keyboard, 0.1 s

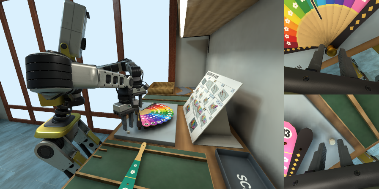R -78 306 546, 0 100 0, -71 0 -70, 25. L -40 288 755, 0 100 0, -85 0 -52, 30. Base. Camera 1186, -1 27 96, 100 4 0

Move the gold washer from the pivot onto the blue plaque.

-
